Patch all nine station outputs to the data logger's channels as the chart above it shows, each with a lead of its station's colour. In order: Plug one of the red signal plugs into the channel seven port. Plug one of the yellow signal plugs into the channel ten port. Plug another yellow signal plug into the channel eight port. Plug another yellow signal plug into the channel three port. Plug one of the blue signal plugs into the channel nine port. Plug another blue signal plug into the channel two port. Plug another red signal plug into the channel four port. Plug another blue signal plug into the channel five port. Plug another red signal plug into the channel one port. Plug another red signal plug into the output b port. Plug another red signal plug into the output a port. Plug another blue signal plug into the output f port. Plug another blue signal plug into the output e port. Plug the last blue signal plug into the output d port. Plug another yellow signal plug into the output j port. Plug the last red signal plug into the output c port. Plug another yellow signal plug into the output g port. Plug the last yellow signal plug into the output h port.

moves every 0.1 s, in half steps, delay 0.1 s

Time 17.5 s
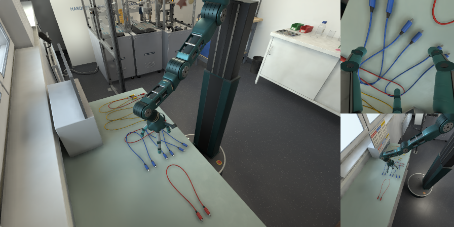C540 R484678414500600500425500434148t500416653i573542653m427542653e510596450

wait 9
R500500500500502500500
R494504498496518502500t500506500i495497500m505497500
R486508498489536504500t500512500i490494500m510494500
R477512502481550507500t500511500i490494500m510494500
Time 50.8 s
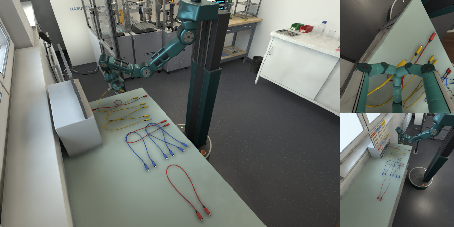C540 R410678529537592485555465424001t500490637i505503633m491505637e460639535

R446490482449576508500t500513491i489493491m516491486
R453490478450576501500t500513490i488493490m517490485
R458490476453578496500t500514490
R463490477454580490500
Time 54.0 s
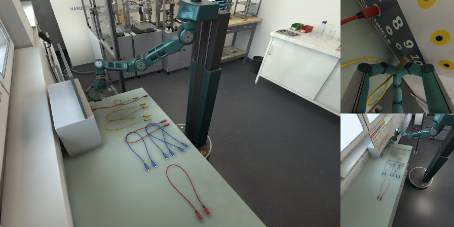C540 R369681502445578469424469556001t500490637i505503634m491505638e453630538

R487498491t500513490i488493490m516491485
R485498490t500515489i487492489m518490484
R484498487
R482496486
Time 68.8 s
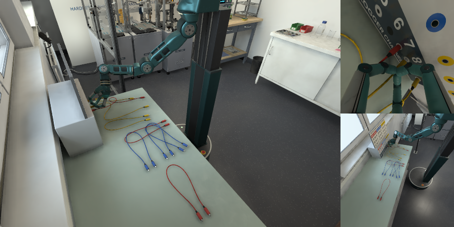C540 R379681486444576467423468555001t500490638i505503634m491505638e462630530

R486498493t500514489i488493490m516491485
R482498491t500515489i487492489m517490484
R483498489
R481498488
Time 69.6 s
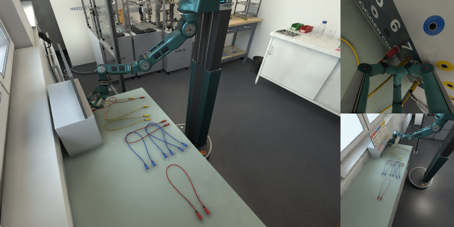C540 R378681484445577467423468555001t500490638i505503634m491505638e459626529

R496496496
R499498497
R501498498
R500498500
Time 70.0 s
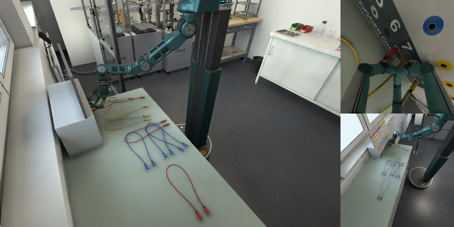C540 R378681484444576467423468555001t500490638i505503634m491505638e460628529

hold
Rt500514489i488493490m517490485
Rt500512491i491495493m513492488
R500498500t500510492i492495494m512493489
R504498502t500504495i499499498m506497494
R505498503t500495498i507504501m497502497
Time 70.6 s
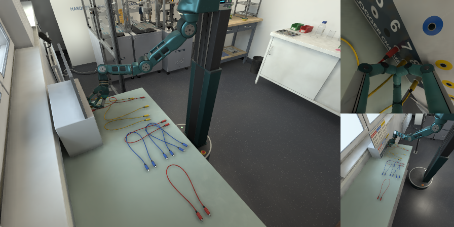C540 R378681484444576467423468556001t500490638i505503634m491505638e460628529

Rt500491500i511506502m493504499
Rt500491500m493504499
Rt500492500
hold
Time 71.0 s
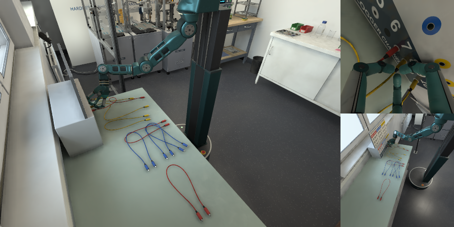C540 R378681485444576467424467556016t500484637i513508636m486508636e461629530

Rt500496500m500500501
hold
R503502499t500498501
R503502499t500499501
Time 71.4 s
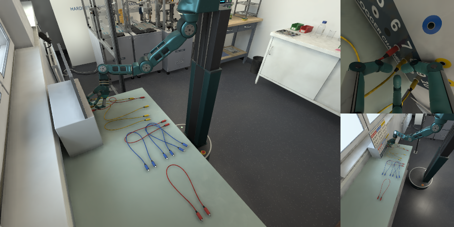C540 R378681485444576467424468556021t500480636i516509636m484509637e461629530

Rt500500501
R501502498
Rt500501501
hold
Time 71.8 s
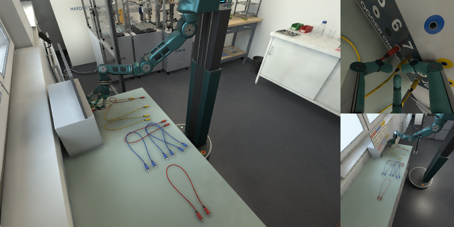C540 R378681485444576467423468556021t500481636i516509637m484509637e461629530

R502498501
R505496503
R512492506
R517482511
R519478512
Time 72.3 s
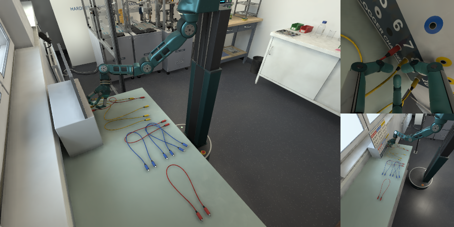C540 R380680485444576467423468556020t500481637i516509636m484509637e463631530

R510486507t500501500
hold
R498500499
hold
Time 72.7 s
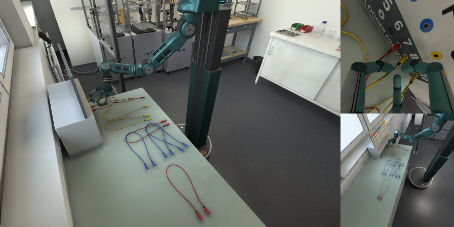C540 R382677487444576467423467556020t500482637i516509636m484509637e465634531

hold
hold
R500498500
hold
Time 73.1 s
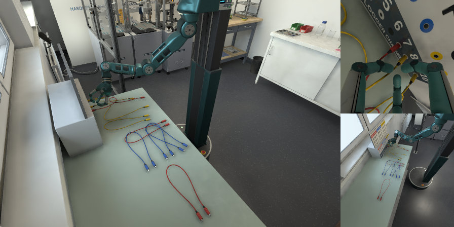C540 R382677487444576467423468556020t500482637i516509636m484509637e465634531

hold
R500498500
R500490500e497492501
R500478500e497478501
R500466500e499466502
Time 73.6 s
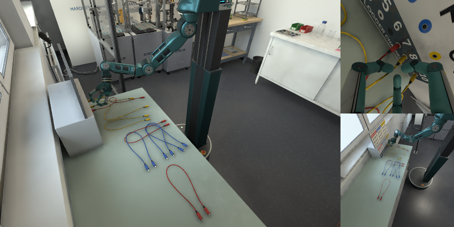C540 R382676487444576467423468556020t500482637i516509636m484509637e465633531

R500466500e500464500
R500476500e500474500
hold
R500500500
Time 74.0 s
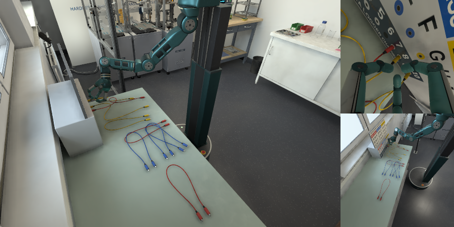C540 R382669487444576467423467556020t500482637i516509636m484509637e465626531

hold
hold
R523506498497480505500
R548514498495456511500
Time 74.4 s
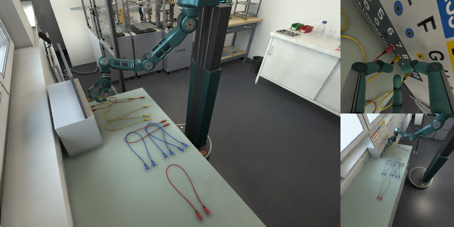C540 R382670487444576467423468556020t500482637i516509636m484509637e465626531

R566518493494438517500
R573516483491426522500
R571514471490420524500
R563508460492418525500
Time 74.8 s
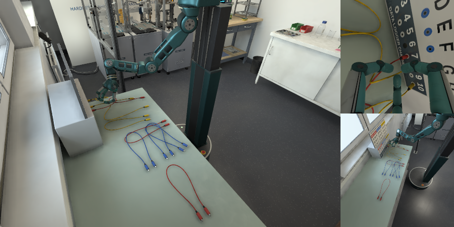C540 R396673484455567441411459520020t500482637i516509637m484509637e470632535

R556502452494416526500
R555500449496414525500
R559500449502412523500
R565500452505412521500
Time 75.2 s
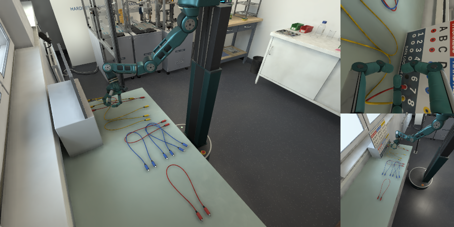C540 R410674474489558419425442469020t500482637i516509637m484509637e467628531

R570504459510414516500
R577508467513414513500
R583510473517412511500
R585512478521414511500
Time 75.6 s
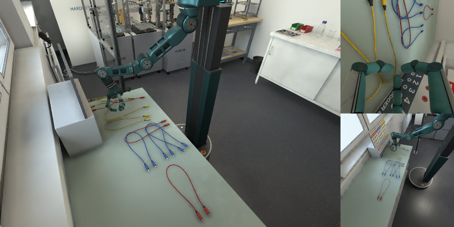C540 R427675465533564430468438428020t500482637i516509637m484509637e462618519

R587514484524416510500
R587518488525416508500
R582520492525420508500
R576524496524424510500
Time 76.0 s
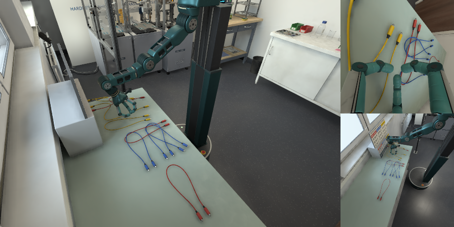C540 R446679463561576475526452416020t500482637i516509637m484509637e467612502

R560526501520438510500
R545526505516452508500
R527522505511466505500
R514514503506480505500
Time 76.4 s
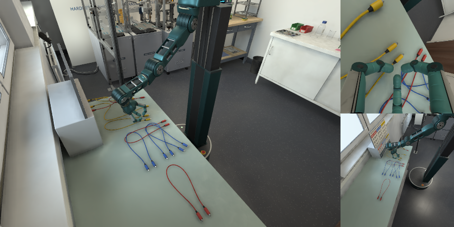C540 R460684464557580517566467433020t500482637i516509637m484509637e480615491

R506508501503490504500
hold
hold
R506516505500498500500
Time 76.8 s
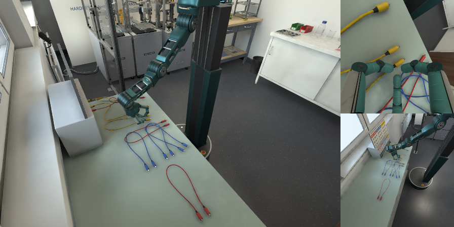C540 R462686465553581525574471439020t500482637i516509637m484509637e483616490

R512530511500494500500
R516530513
R513524509t500503500i498499500m503498500
R507516504t500505500i496497500m505497500
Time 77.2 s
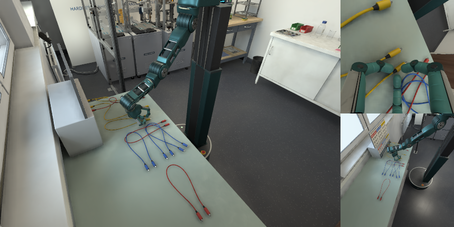C540 R464691467552581526575471441020t500482637i516509637m484509637e485620491

R504514502t500505500
Rt500505500i496497500m504498500
Rt500504500i495497500m504498500
R504506504t500499500i499499500m501500500
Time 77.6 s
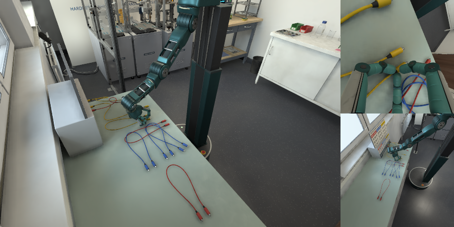C540 R464692466552582526575471441010t500488636i512507637m489506636e485620491

R504500504t500503498i494497497m505497497
R504496504t500504497i494496496
R501490503
R498484499m505497496
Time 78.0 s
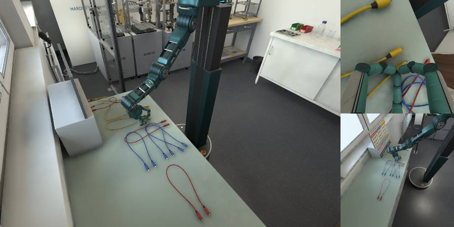C540 R465692467552581526575471441007t500488637i509505635m490506637e486621492

R496482498t500504497i497498498m506496495
R496478498t500505497i497498498m507496495
R496478500i497498498
R497488501t500506496i496498498m508495494
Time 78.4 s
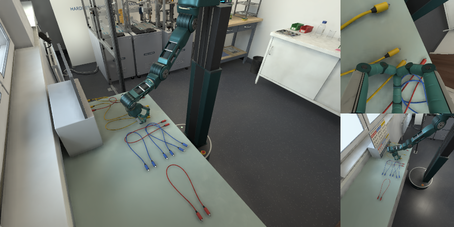C540 R464688466552581526575471441002t500489636i506503633m491505636e486622493

R500496500
Rt500507496i495497497m510494493
hold
R496498498499502497500t500508495i494496496m511494492
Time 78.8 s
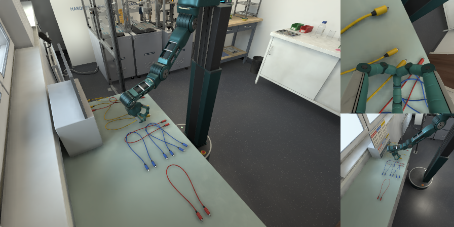C540 R464686466552581526575471441002t500490636i505503633m491505636e486622493

R488486494496518494500t500509494i493496495m512493491
R475472487494540490500t500510493i492495494m513493489
R457466478489562490500
R442466468483576494500i491495493m514492488
